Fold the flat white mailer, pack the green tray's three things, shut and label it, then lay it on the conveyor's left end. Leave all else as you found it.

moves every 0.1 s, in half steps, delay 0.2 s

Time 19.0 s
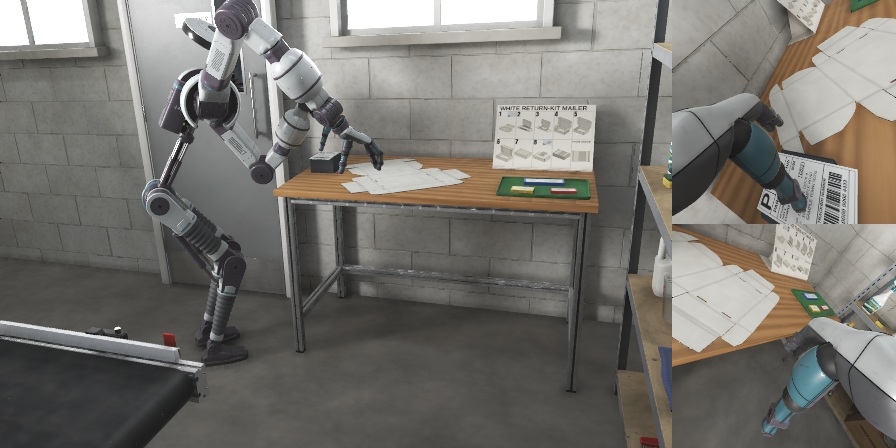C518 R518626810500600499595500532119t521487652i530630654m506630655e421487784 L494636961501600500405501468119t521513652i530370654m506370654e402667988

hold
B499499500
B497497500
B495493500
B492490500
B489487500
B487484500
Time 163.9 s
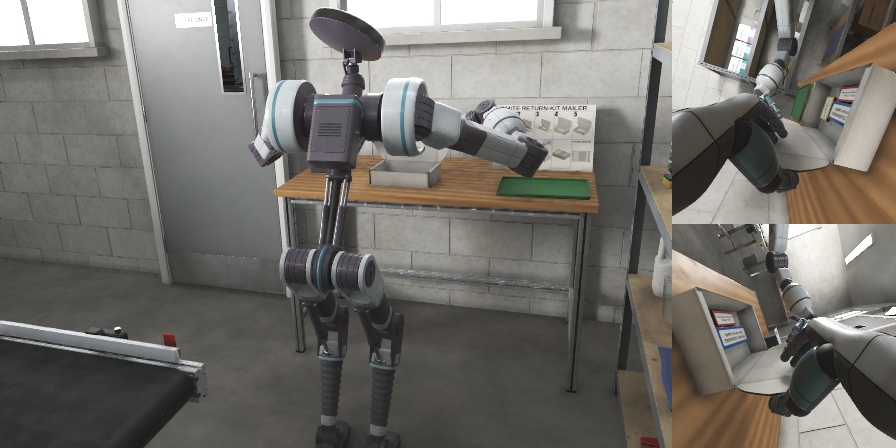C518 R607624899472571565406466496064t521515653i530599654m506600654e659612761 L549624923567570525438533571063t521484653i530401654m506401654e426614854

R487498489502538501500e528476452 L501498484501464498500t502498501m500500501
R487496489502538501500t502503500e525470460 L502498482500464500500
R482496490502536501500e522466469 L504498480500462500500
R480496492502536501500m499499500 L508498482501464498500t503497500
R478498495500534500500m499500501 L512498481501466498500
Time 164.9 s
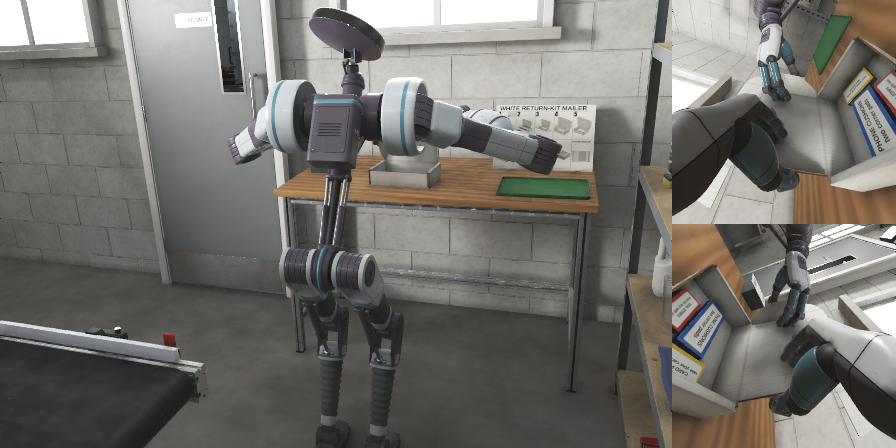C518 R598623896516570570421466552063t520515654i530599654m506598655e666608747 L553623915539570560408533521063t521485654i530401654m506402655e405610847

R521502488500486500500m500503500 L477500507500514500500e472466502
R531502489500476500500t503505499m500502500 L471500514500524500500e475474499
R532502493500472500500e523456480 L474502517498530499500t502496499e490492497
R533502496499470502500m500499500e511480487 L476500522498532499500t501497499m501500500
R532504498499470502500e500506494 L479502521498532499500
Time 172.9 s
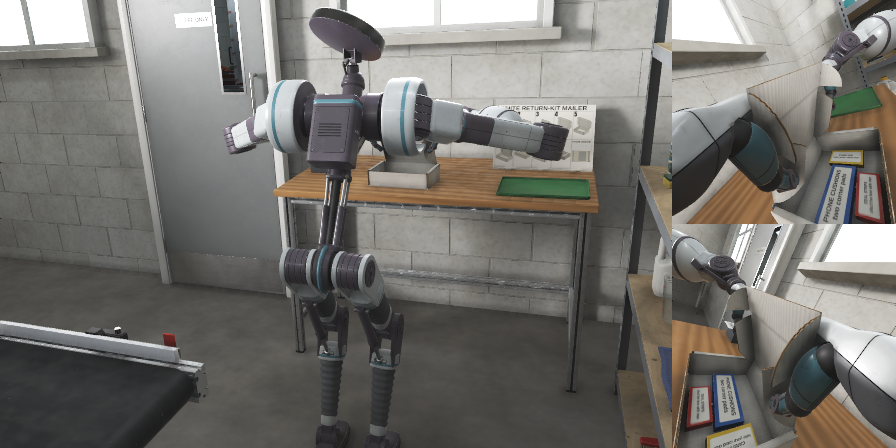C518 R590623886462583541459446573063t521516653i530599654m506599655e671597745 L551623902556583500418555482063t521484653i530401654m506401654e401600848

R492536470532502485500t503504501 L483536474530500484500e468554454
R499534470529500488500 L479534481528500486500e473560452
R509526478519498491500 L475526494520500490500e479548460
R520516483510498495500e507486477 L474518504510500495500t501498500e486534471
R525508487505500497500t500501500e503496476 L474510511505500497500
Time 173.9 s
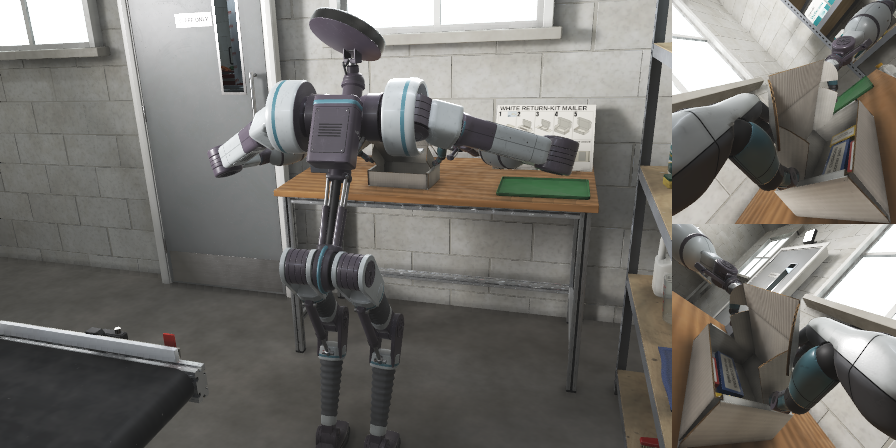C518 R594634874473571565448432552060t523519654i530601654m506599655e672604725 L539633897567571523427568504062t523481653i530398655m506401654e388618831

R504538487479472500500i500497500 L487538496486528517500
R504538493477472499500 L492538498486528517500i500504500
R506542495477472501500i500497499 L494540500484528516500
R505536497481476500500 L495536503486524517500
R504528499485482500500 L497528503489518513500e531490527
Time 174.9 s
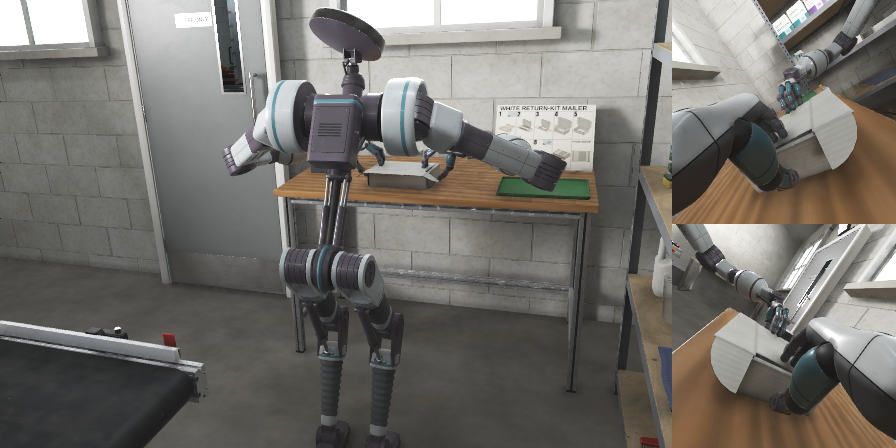C518 R596648868455584531431445547061t521517654i530598654m505600655e665618733 L534648895553584487419555520062t521483653i530402654m506400654e400619839

R498506499i501500500m501498500 L500506500i501500500m500502500
R498506499 L501508498
R497506497 L499508497
R497506497m500497499 L499506496
R497506497 L499506496i500500501
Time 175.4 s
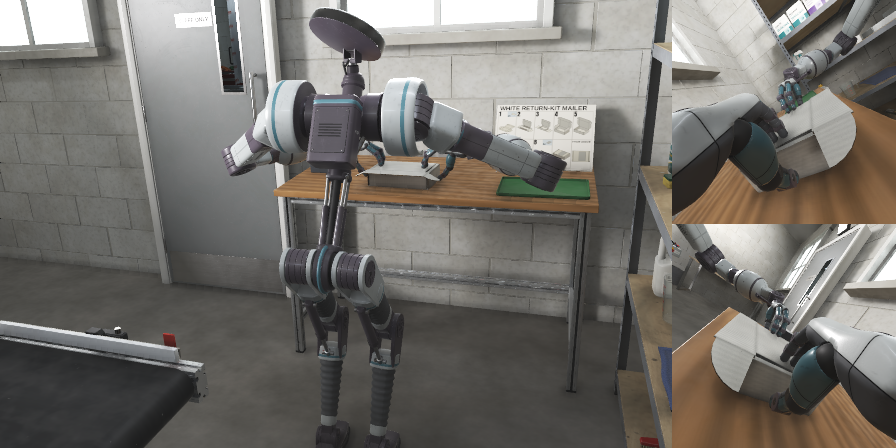C518 R596648868455584531431445547062t521517654i530598654m506601655e665618733 L534648895553584487419555520062t521483653i530402654m506399654e400619839

Ri499500500 Lm500504501
hold
Ri499501500m501496500 Li499500500m500504500
hold
Lm501503499
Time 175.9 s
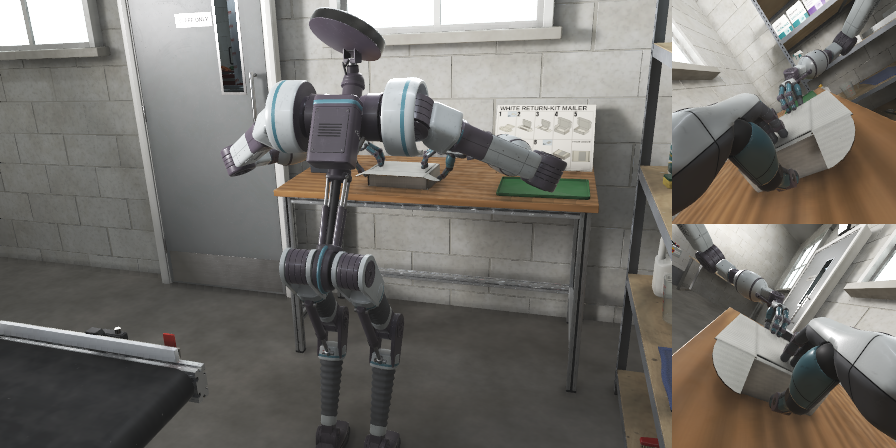C518 R596649868455584531431445547061t521517654i530599654m506599654e665619733 L533648895553584487419555520062t521483653i530401655m505400655e400619839

R502502501 L499494497501496504500t500503500i500497500m501500500
R501498498498498499500 L495474494501488511500t500507500i500493500m501496500
R501494496499498497500m500497500 L492460491501480517500t500510500i500490500m500490500
R502492494 L493456489500474519500t500511500i500489500m500488500
R504490495499500497500m499500500 L495470490498470514500t500511500i500489500m500487500
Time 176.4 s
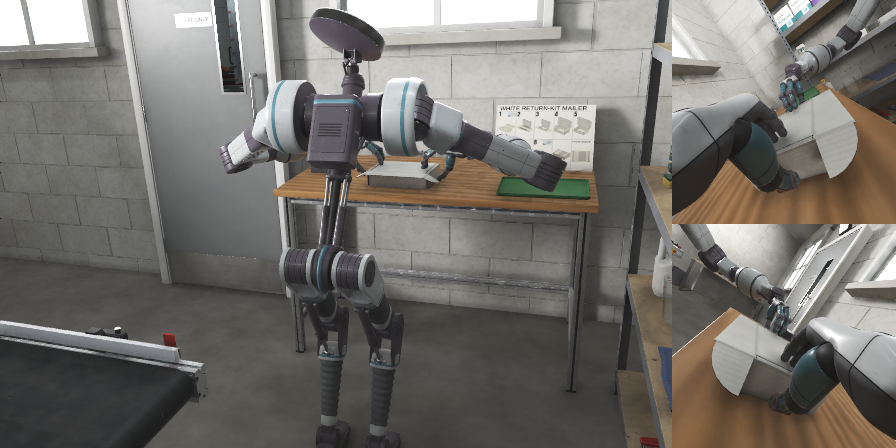C518 R596648867455584530430446547061t521517654i529599654m506598654e665618733 L533645894549587490415550515069t521487653i530397655m506399655e397617839

R504490495499498497500m499502500 L497486491495466509500t500511500i500489500m500488500
R501492496 L498496493494466506500t500512500i500489500m500489500e467458492
R501492496498498499500m500502500 L500498494492466506500t500511499i500493500m500489499
R502490494 L500498492492466506500t500510498i500493499m500489499
R502492494499498497500 L501500490492466506500t500507498i500493498
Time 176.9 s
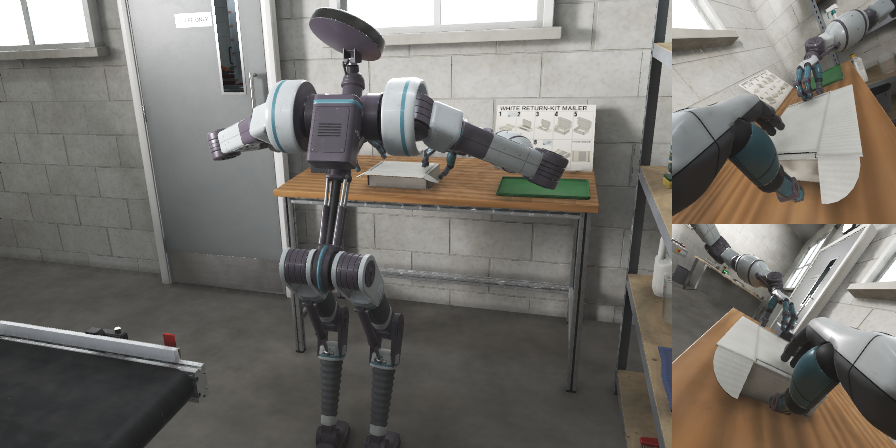C518 R597646866456585529429447547061t521517654i529599654m505598654e666616732 L531640892540592500409540487107t521505654i530378655m506379655e387603838

R502490494 L500502492494466505500
R502490494 L500506492494468505500
R502490494498498499500 L502514492495474503500i500499500
R501492496 L506528494497482501500
R500492492501498498500e508486494 L506536495500488500500
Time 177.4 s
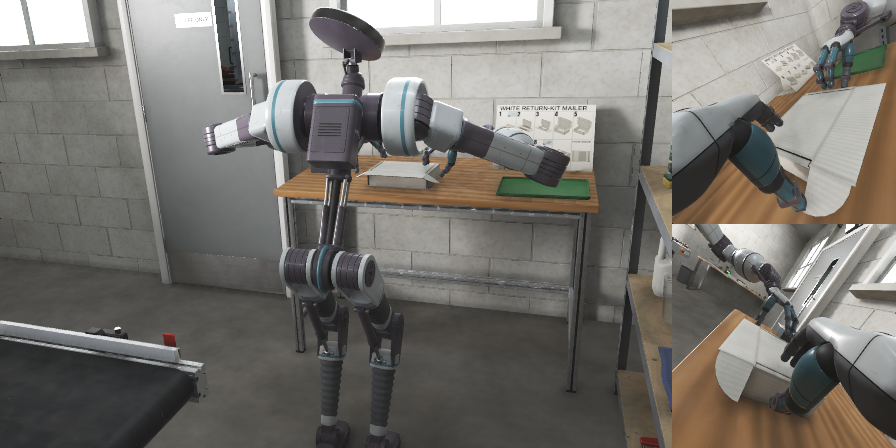C518 R597643864457586528428449546061t521517654i529599654m506599654e667614732 L531641890535593505416534457119t521514652i530370653m506370654e384598836

R496492480505496497500 L503534497502490501500
R487490460514494496500 L501524496
R477492440526490498500 L501512496500498500500
R470498434532488498500
R466508441532488498500e496514438 Lt501500500m500501501
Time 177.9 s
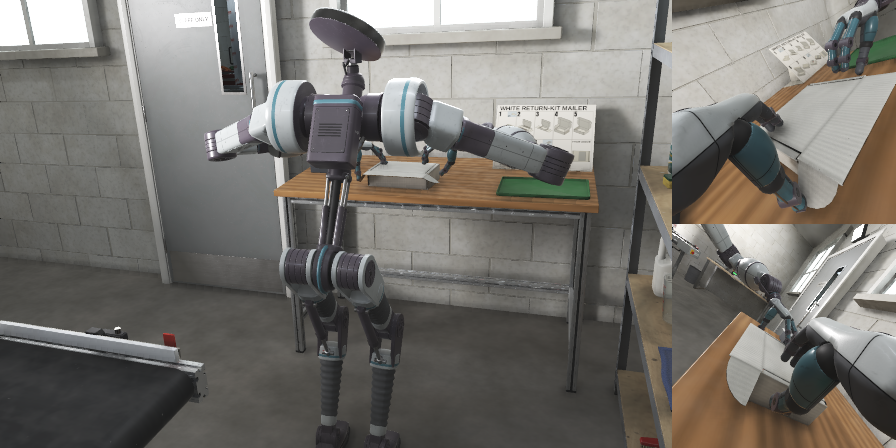C518 R595641858458585532424448539061t521517654i529599654m506599654e669612728 L532648889535593508421534449119t521514651i530370653m506369654e384604835

R467512458530490499500e494516452 Lm500501501
R471512472525492500500
R481510481517494499500 Lm500501501
Lm499502501
R498502499
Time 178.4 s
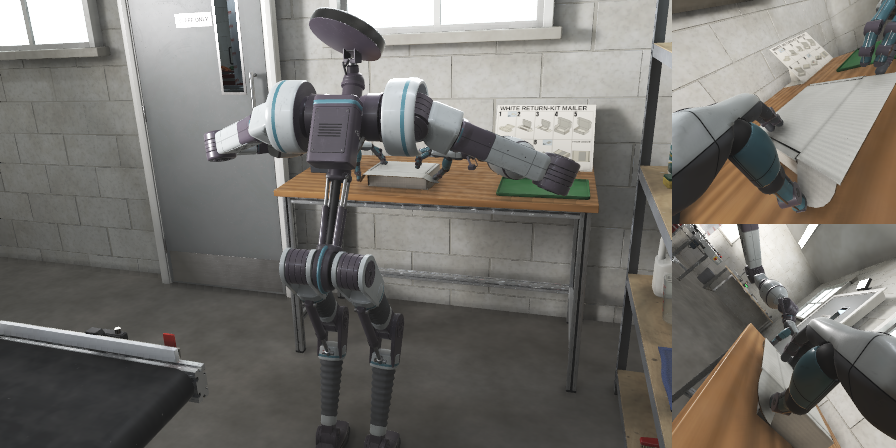C518 R587642846456574550421441517062t521517654i529599654m506599654e668616712 L532648889535593508421534449119t521514651i530370653m506369654e384604835

hold
R500502500500500500500
Lm500502500
hold
hold
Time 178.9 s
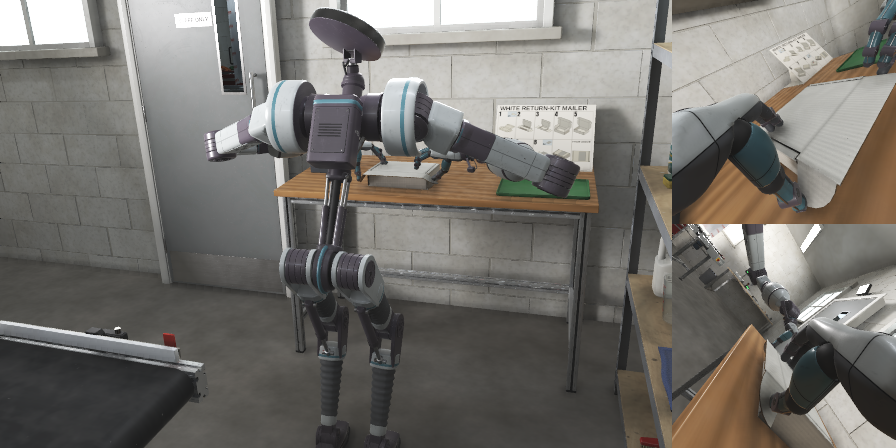C518 R586643845456573551420441515062t521517654i529599654m506599654e668617711 L532648889535593508421534449119t521514651i530370653m506369655e384604835

hold
Lt500499500
hold
R499502502 L501504498499498502500
R494510505 L501504496499496502500
R489518507 L504506495497492501500m500503501
R485520508 L504506493497490501500t501500500
R483518507 L505508491499486502500m500504501
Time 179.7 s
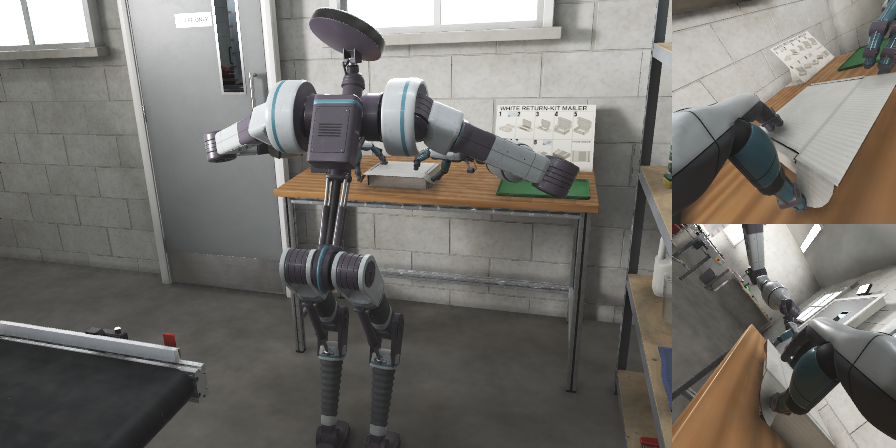C518 R586644846456573551421441515061t521517654i529599654m506599654e667618711 L532648888535593509422534447119t521513651i530370653m506368654e384605834

R482510509 L509506490499482502500t501499500e511522499
R482502509t501499499 L512506489497480501500t501497500
R482500509 L509506490497482501500t502495501m499506501
R485500508 L507506492497484501500
Rt500502500 Lm499507501
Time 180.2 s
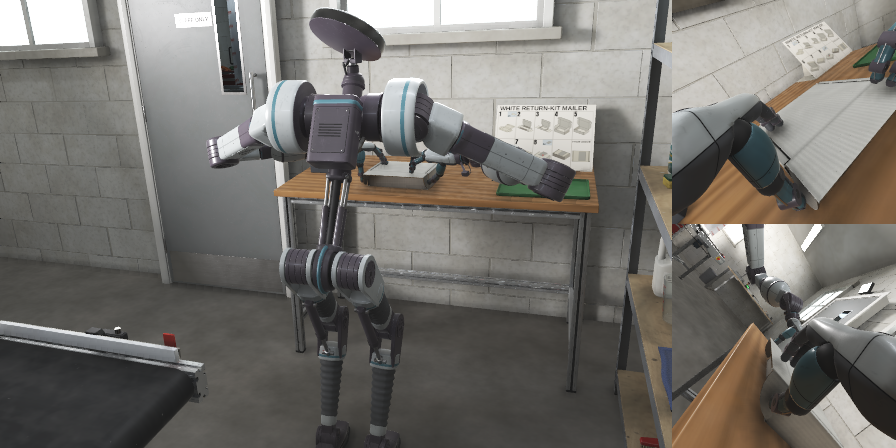C518 R581647848456574551420441515064t522515653i529599654m506599654e666622715 L535649886534593515432535435119t521511651i530370653m506367654e387612833

L503504499m499508501
Rt500505500 Lt505498501
Lm500508501
Rt500506500 Lt506498501m500509501
hold
Rt500507500 Lt507498501
L501506498m500509502
Rt499507500 Lt507498501
R496500501t499508500 Lt507498501
Lt507498501
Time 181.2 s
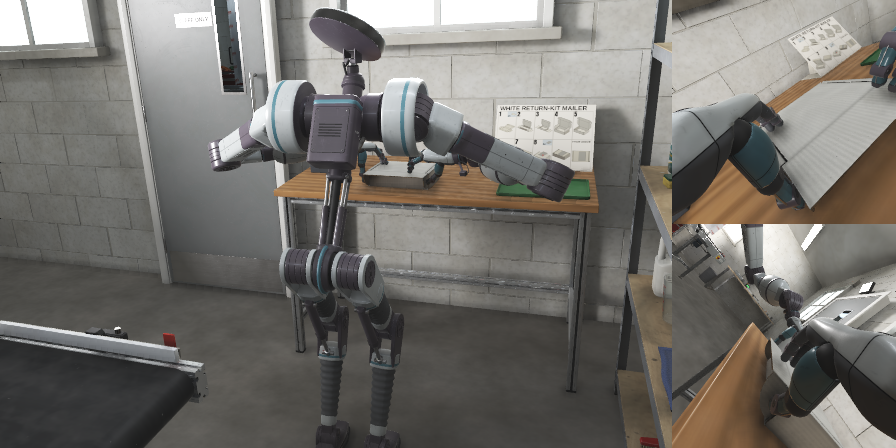C518 R580647849456574551420442516064t522515653i529599654m506599654e665622716 L535648886533593516434535434119t520511652i530370653m506369654e388613833

Lt508498500
Rt500509500
Lm499509501
Rt500509500 Lt510498501
Rt500509500
Rt500510500 Lt508498501m499509502
Lm499509502
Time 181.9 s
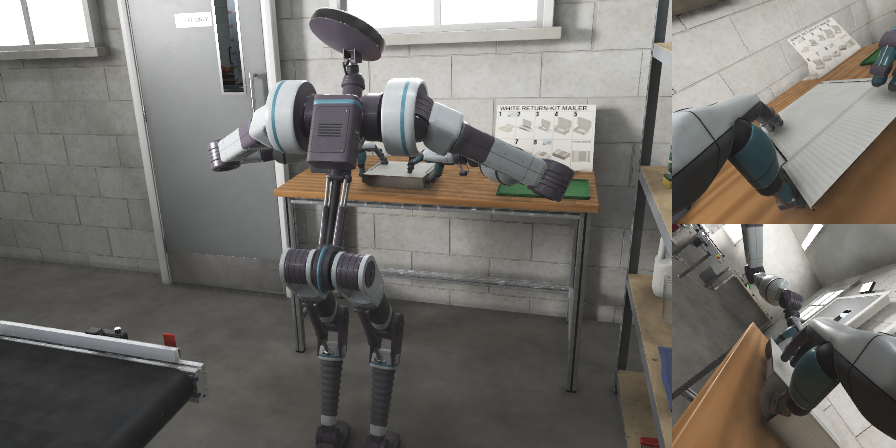C518 R580647848456574551420442516063t521515653i529599654m506599654e666621715 L535648886533593517434535434119t522512651i530370653m506370654e387613833

hold
Rt500510499
hold
Lt508497501m500508501
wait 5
Rt501509499
Lm500507501
hold
hold
R495506503t500509499 L503508497495496503500
R495512503501500503500
R496516501504502501500e497504495 Lm499507501
R494520500504506499500e499502489 Lt507497501
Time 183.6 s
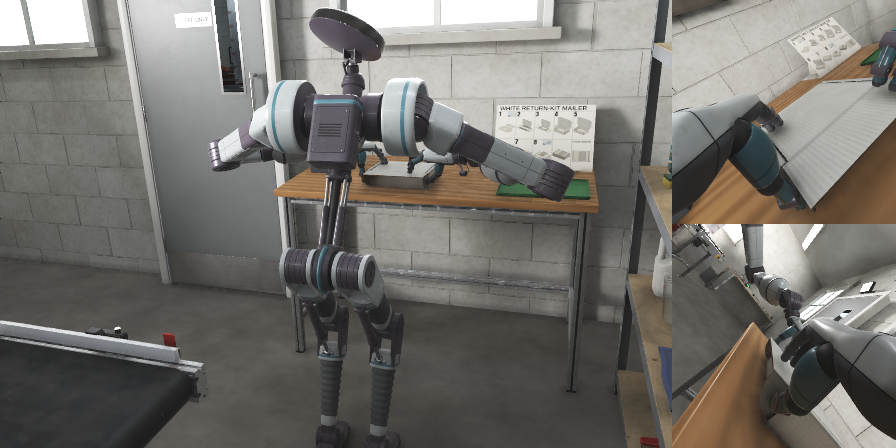C518 R580647849456574551420442516062t522517653i529599654m506599654e665622715 L535648886533593517434535434119t521512651i530370653m506370655e387613833

R492522500508510496500 L503510497
R492522498510512495500t503504500
R494524498509510492500t504503501i501499500 L503510499493500502500t507498500
R494522498507508490500t505502501i501496500 L502510501
R496518501t505501501 Lt507499500
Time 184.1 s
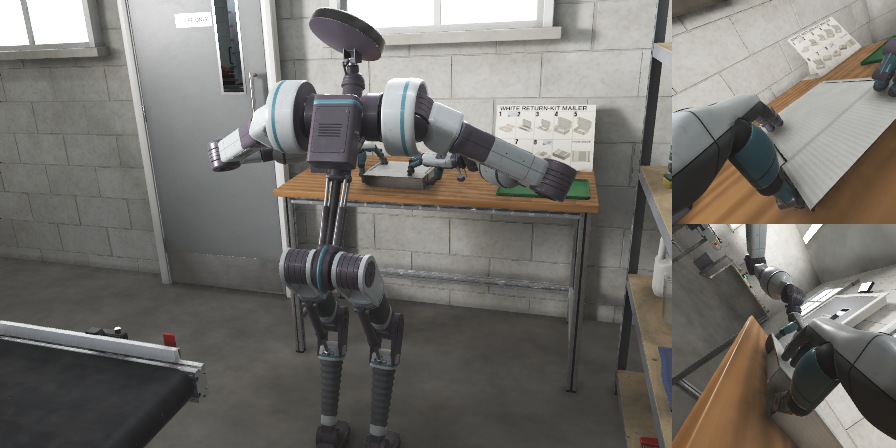C518 R580650848463572559420444518059t518521652i529602654m506599654e666621711 L535648886533593518434536434119t520511651i530370653m506370654e387613833

R495516503499502496500t504500501i502494501 L502510501493498502500t506499500
Rt504500501i503493501 Lt505499500
Rt503500500i503493501
Rt502500500i503493500
Rt502500500i503493500 Lt506500501m500506502
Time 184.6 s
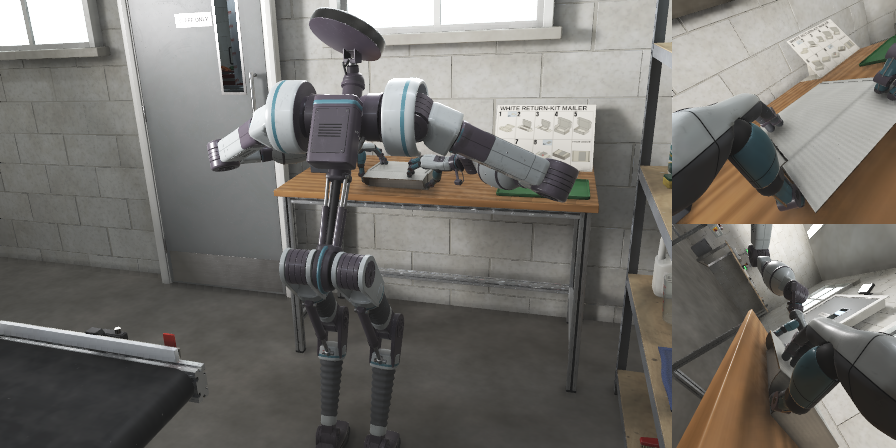C518 R580651848468571563418445519061t522519654i529602655m506599654e666620709 L535648886533593518433536435119t520509651i530370653m506370654e387613833

Rt501500500i503492500
R497514501t501500500
hold
Ri502492500
Rt500500499 Lm499505501
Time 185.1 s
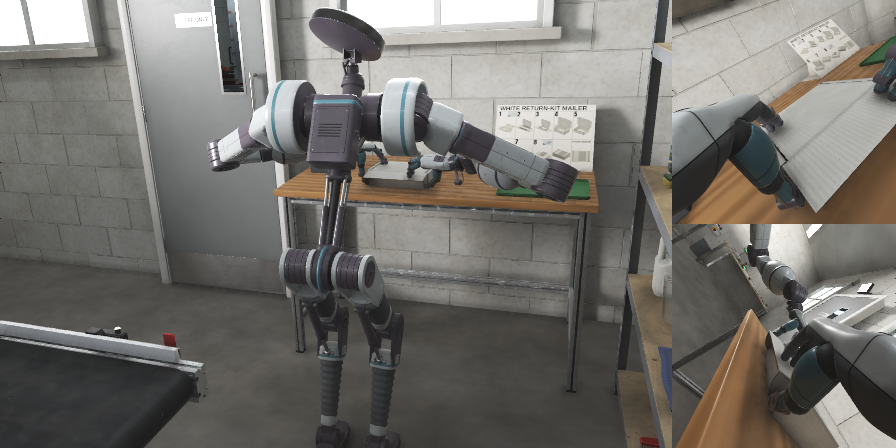C518 R580651848467571563419445519062t523518654i530601655m506599654e666620709 L535648886533593518433536435119t520509651i530370653m506370655e387613833

Ri502491499
hold
hold
Rt499501500i502491500
hold
Rt499501501i502490500 Lm499504501
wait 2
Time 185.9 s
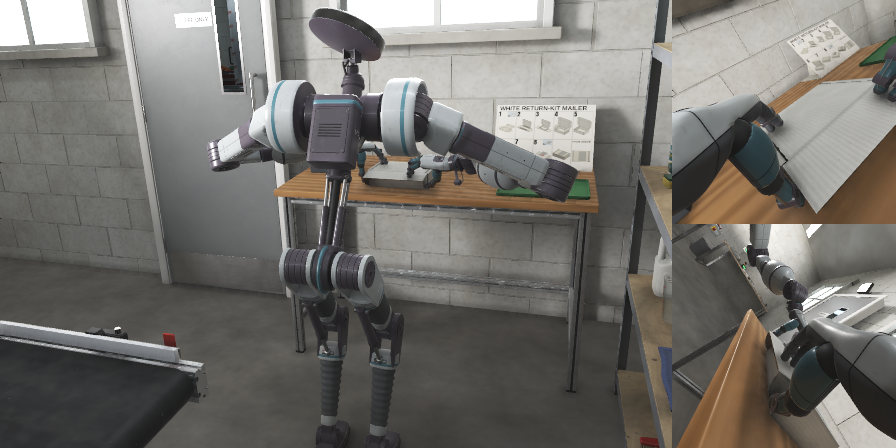C518 R580651848468571563419445520063t522516653i530600655m506599654e666620709 L535648886533593518433536435119t520509652i530370653m506370655e387613833

hold
hold
hold
Ri502490499
Lm499503501
hold
Rt499501499i502489499
hold
hold
hold
Rt500501500
Lm498503501
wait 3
Rt501502500 Lm499502501
hold
Ri503489499
hold
hold
Ri502488499
Rt500502500
Rt500502501
Ri501488499
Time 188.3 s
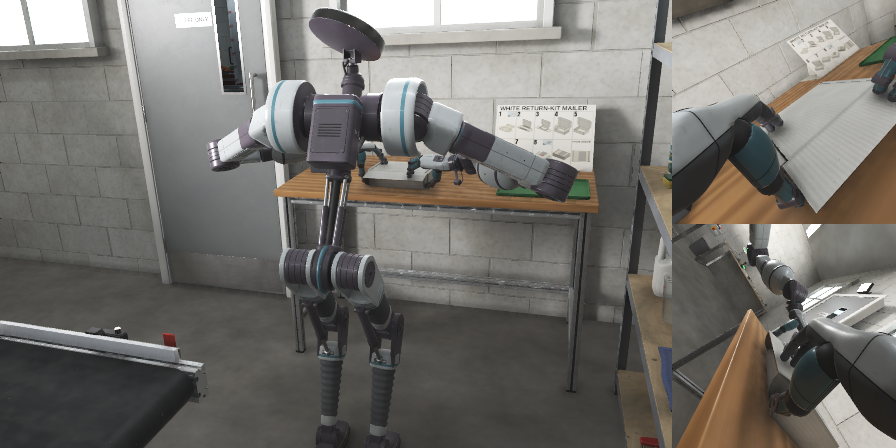C518 R580651848468571563419445520062t521517653i531599655m506599654e666620709 L535648886533593517433536435119t520509652i530370653m506370655e387613833

hold
Lm499502500
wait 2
Lm499502501
hold
Rt501502499
R501516498500502492500i501488499 L502510501493502502500
R501518496507506483500 L499510504493508502500
R504520495511510478500 L496510507495512503500
R504518495508512480500 L498510508495510503500
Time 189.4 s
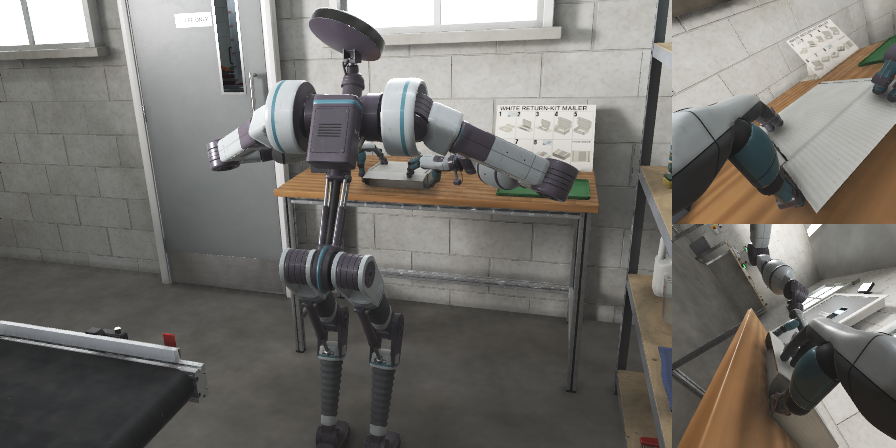C518 R580651848469571564418446520062t521517653i530599655m506599654e666619709 L534648886534593517433536435119t521509652i530370653m505369654e387612833

R504518495505512483500t500499500i500488499 L498510506t499502501m500503502
R504518495507512485500 L498510506494504505500t496504500m501503502
R502516494507512485500e502490492 L500510506494504505500
R501516496505512485500e490520484 L501512504495504503500
R503514499504512487500i500491499e481542479
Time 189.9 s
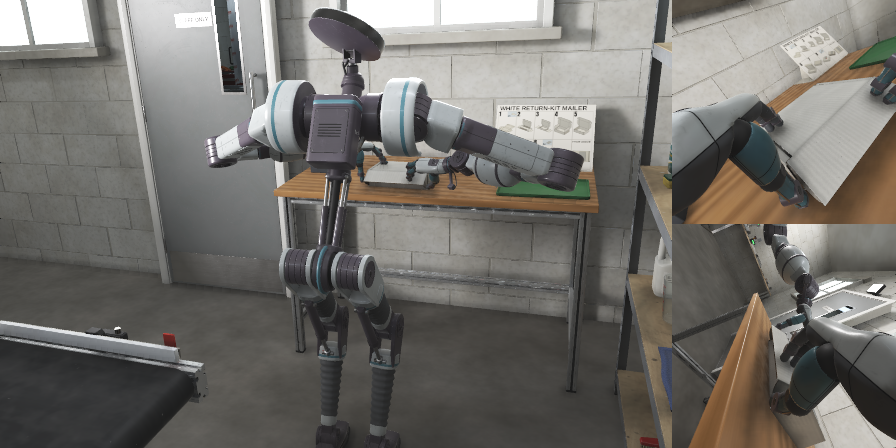C518 R580653846486568572414456525060t522518653i530598655m506599654e670611708 L533648887535593514428536441119t524512652i530370653m505369655e385609833

R503516499506512487500e472556475 L501512503494502505500
R504512499503514490500i500493500e469560473 L503512505494504505500
R505502497492516498500i501494500
R503490497484518503500i501497500 L501512503m501504500
R499476497477518512500i501500500
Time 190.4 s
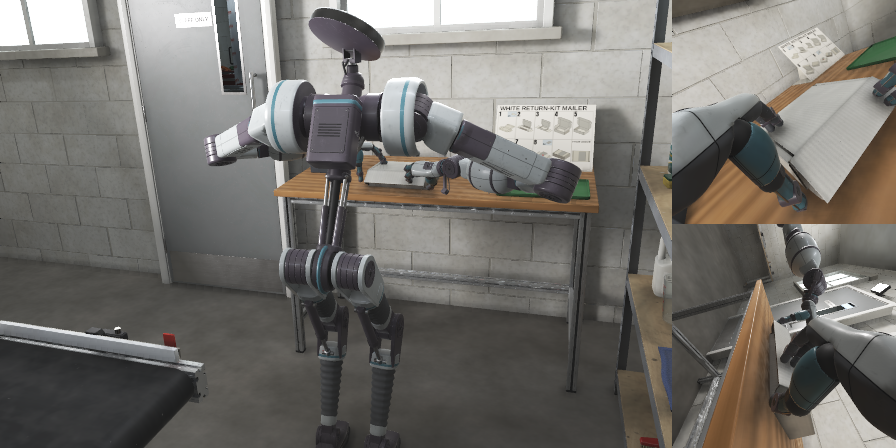C518 R580654845500564577413462532059t522517653i529594654m506599654e665620702 L533648887535593513426536442119t522513652i530370653m505369655e385608833

R497470497476514518500i500505500
R497470501473512519500i499506500 Lm500506501
R498472508472506516500i499507500e503498537
R499468523471496514500e508492561
R501468538469488513500e512484581 Lm500507501
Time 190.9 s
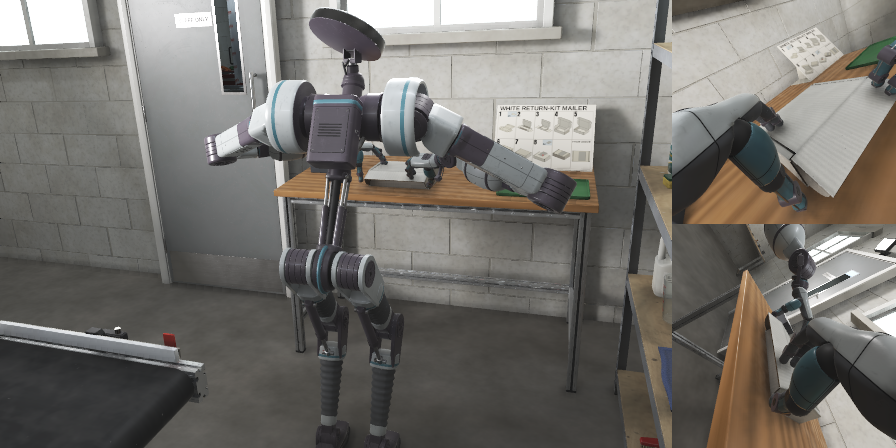C518 R579649843501578562424461551059t522517653i530595654m506599654e662626704 L533649887535593512426535443119t522513652i530370653m506368654e385608833

R501470544469484511500
R501468544469484511500 Lm500508502
R501468544469484511500
R501468542469484511500 Lm500508502
R501472538474484511500
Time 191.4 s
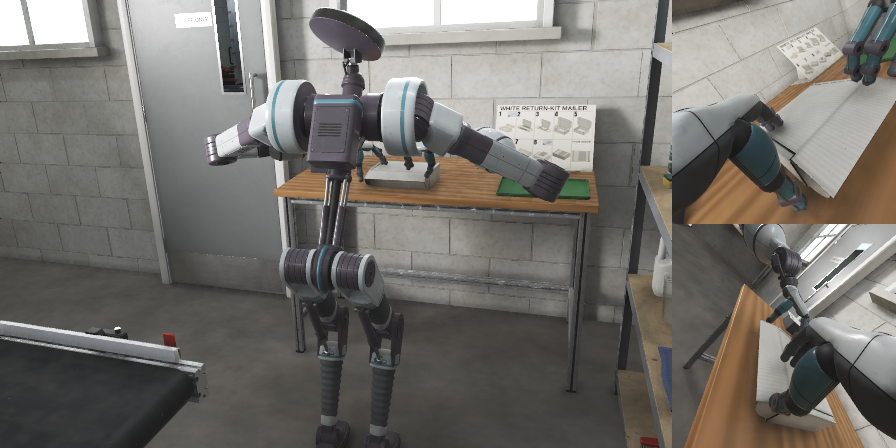C518 R579641851487592537423467554061t522517653i530599654m506599654e664623725 L533649887535593512426535443119t522513652i530370653m506368654e385608833

R499480531479488508500 Lm500509501
R499490516
hold
Lm500509502
hold
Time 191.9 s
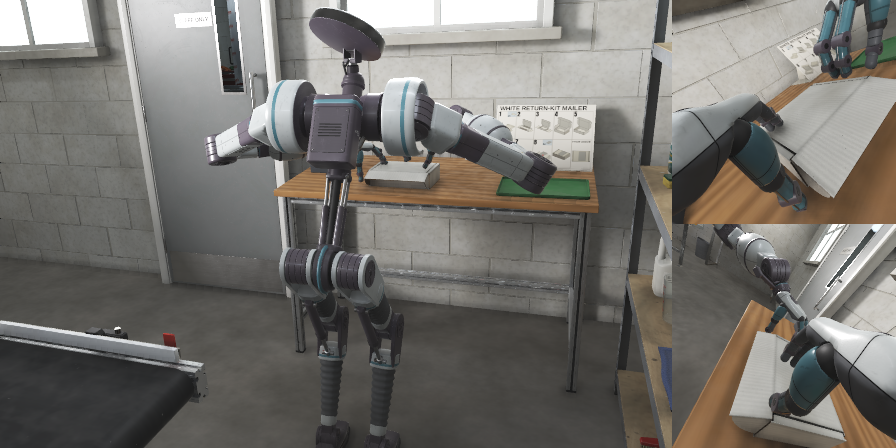C518 R578635859476596515419472551061t522517653i530599654m506599654e661622744 L533648888535593512426535443119t522513652i530370653m506369654e385608833

Lm500510502
hold
hold
Lm500510502
Lm500511502
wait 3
Lm500511501
hold
hold
Lm501512501
hold
R498502512500496500500
R496500541500484500500
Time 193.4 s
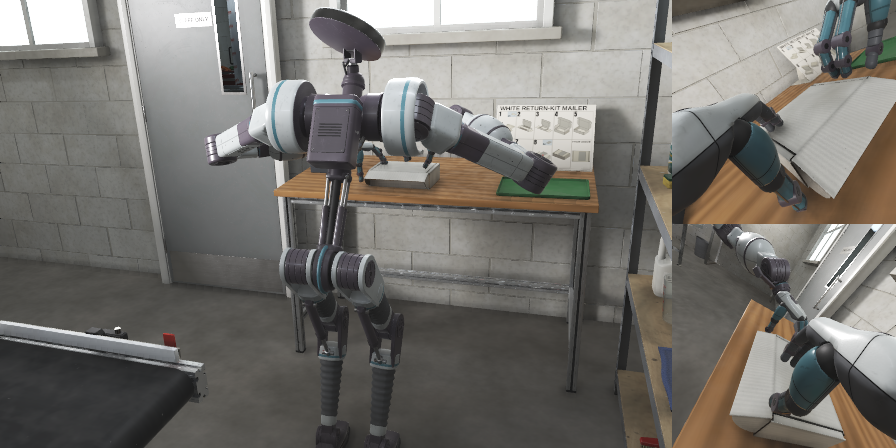C518 R578634858477596515419472551061t522517653i530599654m506599654e661622743 L533648887535593512426536443119t522513652i530370653m506369654e385608833

R494500567499474502500
R491502587499470502500
R491502596499466502500 Lm500510502
R488500597499464502500 Lm499510502
R488500597502466501500
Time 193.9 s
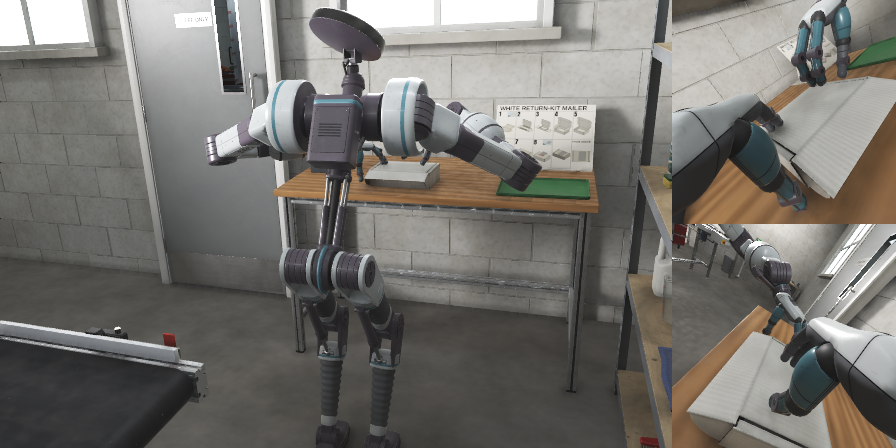C518 R576634876472595509410470531061t522517653i530599654m506599654e650624766 L533648887535593512426536443119t522513652i530370653m507371654e385608833

R488502599502466501500e429460620 Lm499509502
R486504598501468498500
R483510602501474498500 Lm499509502
R481520595501480498500
R484530572501486496500
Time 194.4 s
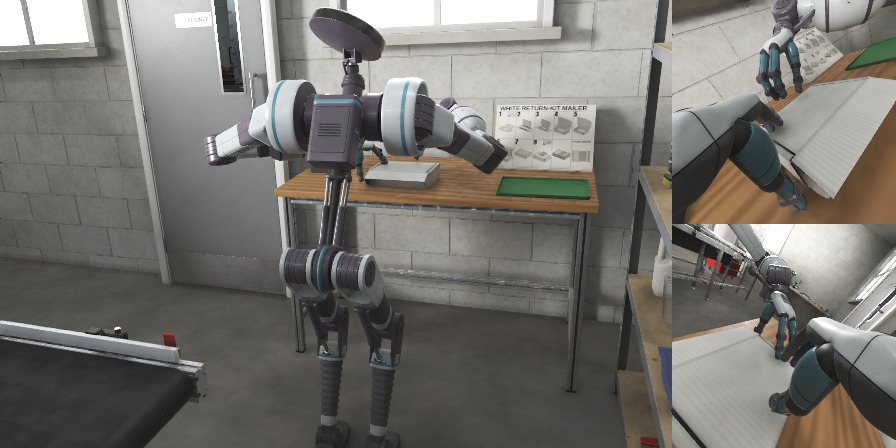C518 R573635900468595501405468503061t522517653i530599654m506599654e633616793 L533648887535593513426536443119t522513652i530370653m506371655e385608833

R486538544501492496500 Lm499508501
R493544515
R497542495 L502502501
R497530489 L502482501
R497514491 L503458503497498503500m499507501
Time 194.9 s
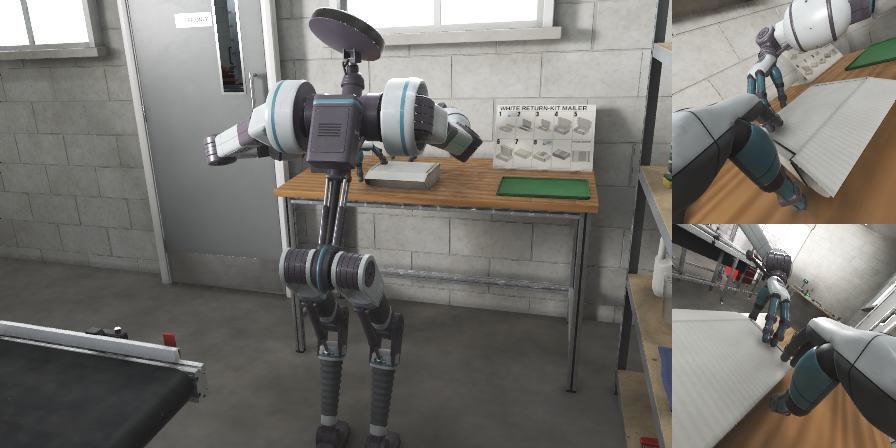C518 R569644912468595497405468494061t522517653i530599654m506599654e614608811 L533648887535593512426536443119t522513652i530370653m506371655e384607833

L503440503497496501500m500499500
L504446501m500493499e506476514
R501508498m501500501 L504470501m501492499
L501492503
hold
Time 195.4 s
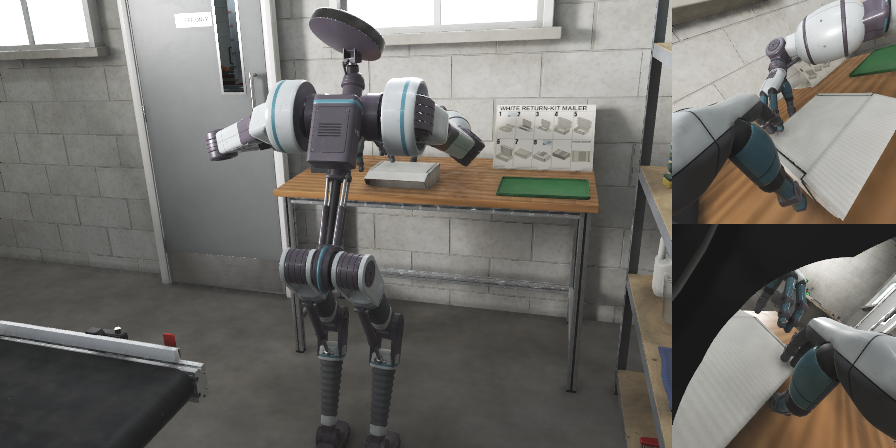C518 R568646911468595498405468494061t522517653i530599654m505599654e616612808 L534637888534593512427534441119t522513652i530370653m505373655e385603836

Rm501500501
hold
hold
Rm500501501
hold
hold
Rm500500501
hold
Rt500499501m501500502
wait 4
Rt500501499m500501500
hold
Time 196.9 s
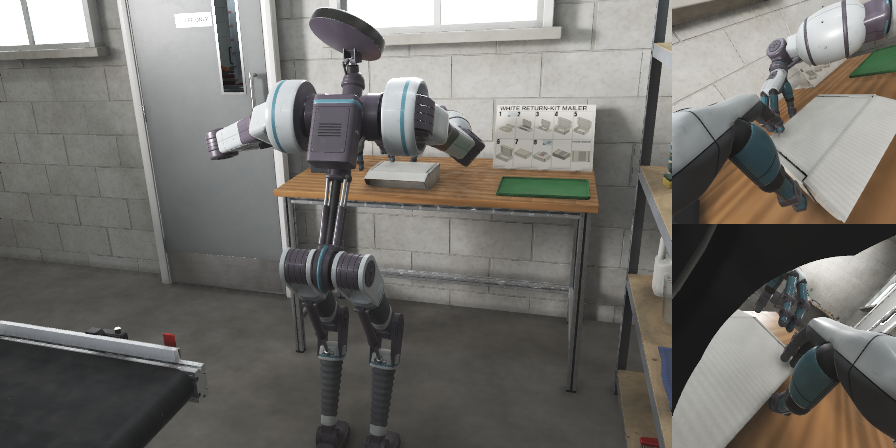C518 R568646911468595499406468494062t521517653i530599654m506599655e616612808 L534636888534593511427534441119t522513652i530370653m506370655e386603836

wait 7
L503500497t500498501i500503501
L517500472503508503500t500491501i500507501m500504499
L534500444508518509500t500488501i500510501m500507500
L549498425511524512500t500487501i500510500m500510500
L557498419509526511500t499489500i500510500m500510500
L569502425505526510500t499495500i500510500m500511500e561508540
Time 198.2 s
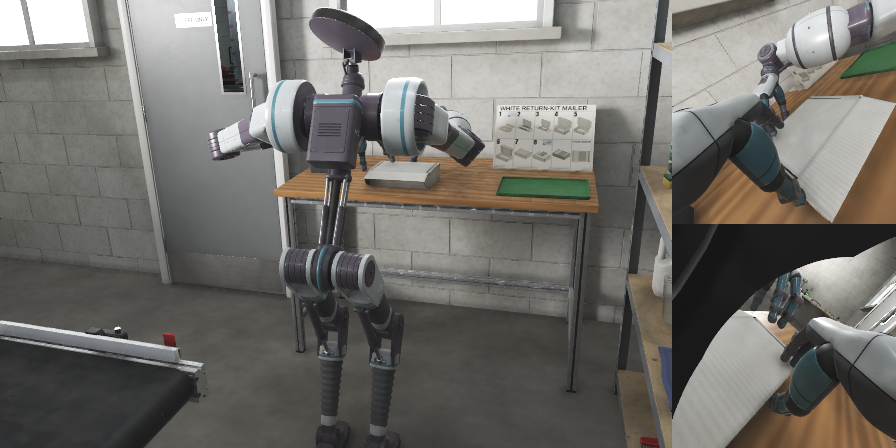C518 R568646911468595498405468494062t521517653i530599654m506599654e616612808 L538636881532594512422533447110t522505653i530378655m506374654e388604838

L579508437501522511500t500495500i500505500m500511500e578512545
L584512445498518508500t500496500i500504500m500505500e589518543
L580514452496516505500t500499500i501500500m499500500
Rm500501501 L553522471502512494500t500493500i500505500m500501500
L526528491506506481500t500499500i500501500
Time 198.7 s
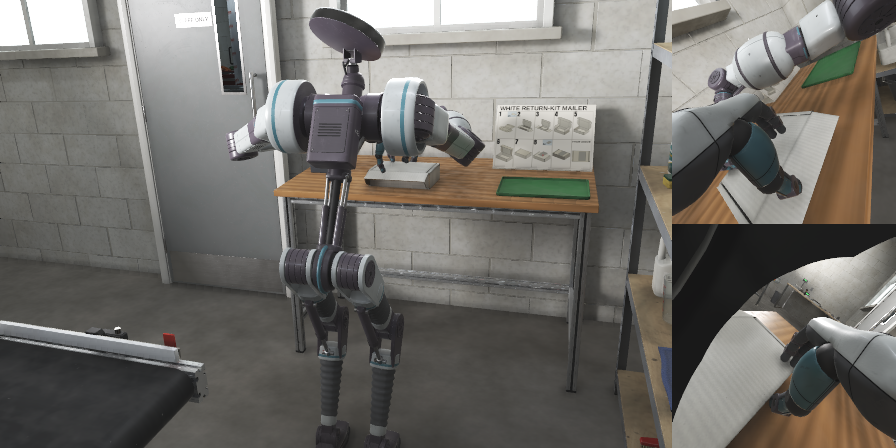C518 R568646911468595498405468494062t521517653i530599654m506599654e616612808 L557638862525596510410527466085t521494653i529390655m506389654e406607848

L503534505507502471500t500497500i500502500
R497508497 L494532513509500465500t500502500i500499500m500502500
R496508492 L494534519509498463500
R495510490 L499536525510500468500t500502500
R497510489t501501501e514504490 L504534535507500477500
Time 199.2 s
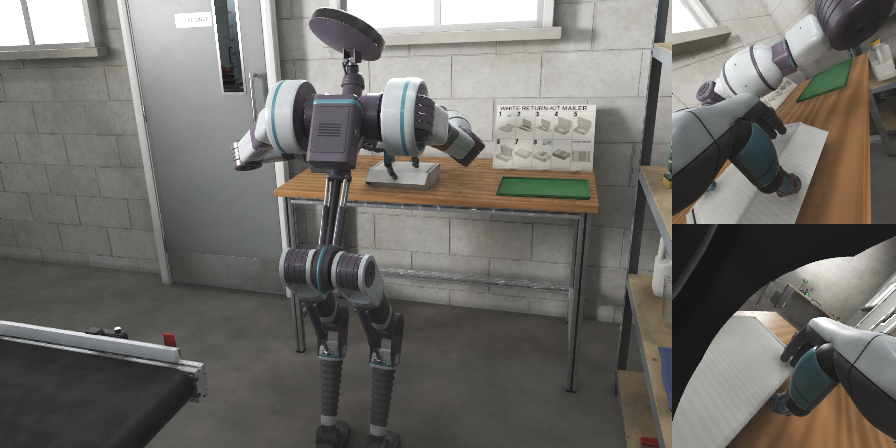C518 R568646910468595499405468494062t521517653i530599654m506599655e616612808 L565644860541590513414543473080t522491653i530392655m506390654e406618843

R495510488 L510530543505500485500t496500500
R497508491t504502501 L515522540504500495500
R496510492t506502500m501499500 L514516536501500503500t493497500
R498510493t507502500 L512510529501500504500t492496500
R498510493t507506500i500497500m500498499 L508508521501500503500t491496500
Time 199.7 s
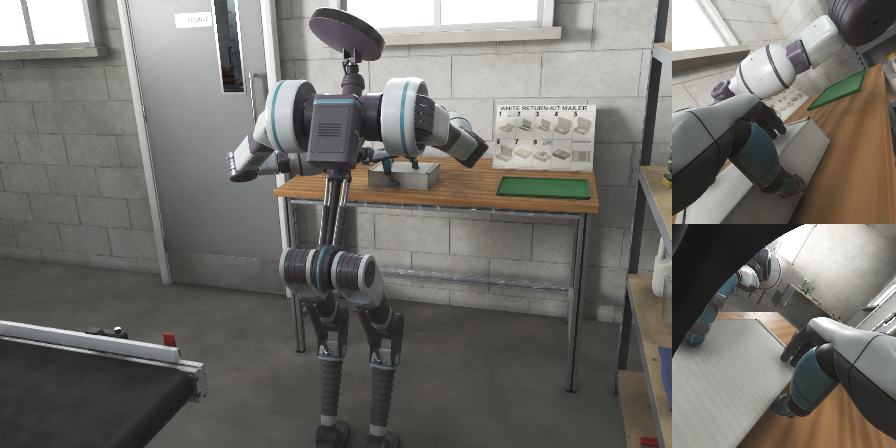C518 R567646908469595499405469494065t516514653i530599654m506600655e619613806 L567649867555582517422557475084t526496653i530392655m506391654e404625837

Rt507510500i500495500m500496499 L505508516502500501500t491495500
Rt508514500i500493499m500496499 Lt493491500i500503500m500502500
Li500504500
Rt509511500i500497500 Lt494489501
Rt509508500i500500501m500499500 Li500502500
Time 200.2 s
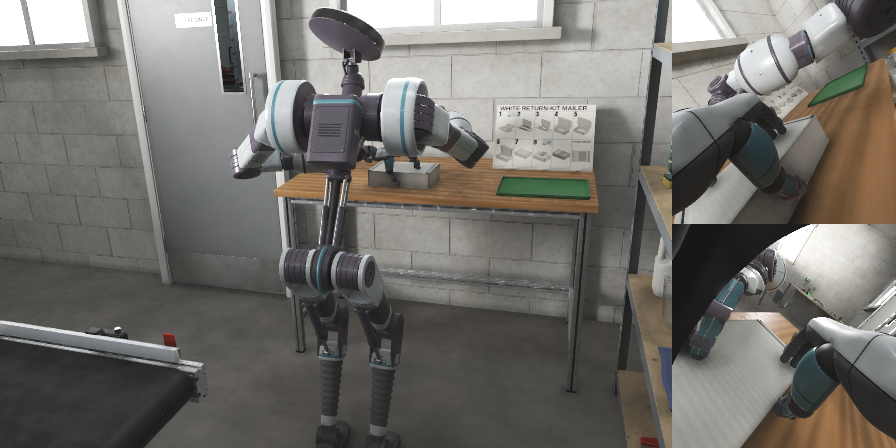C518 R567646907469595499405469493063t513514652i530596654m506599654e619613806 L568649869552584516420554474087t528498653i530392655m506391654e406623840

R503508505498502506500t509506501i500501501 L496508505504502493500t493490501i500501500
R507506511498502512500t509505501i500502500m500501500 L490506497506502487500
R510502516497502516500 L487504489507500483500i500501500
R511500518497502516500t506500501i500503500m500502501 L486500485508500482500m500501500
R512492521498502514500 L486492479507502485500t495500499i500497500m500499500
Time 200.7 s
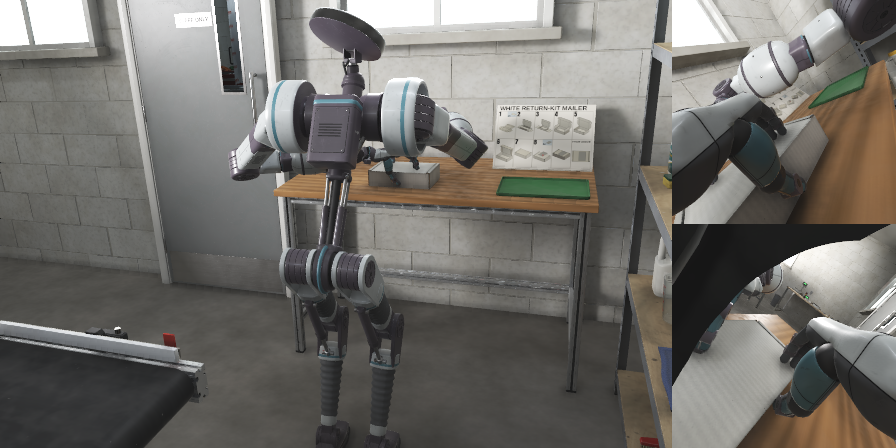C518 R568646908465594498407465493059t516517653i530596655m506597654e618613806 L567650868555582517422558475081t527494653i530394655m506392654e404625838

R514478521499502510500t502498500 L484478476503500490500e477508478
R513458519500504500500t500499500 L482458478500498500500t499503500
R512442514500508492500 L482436484498496508500
R515420507500512487500 L483412493495494515500
R518416497499514483500e545470483 L477406501493492521500t501500500
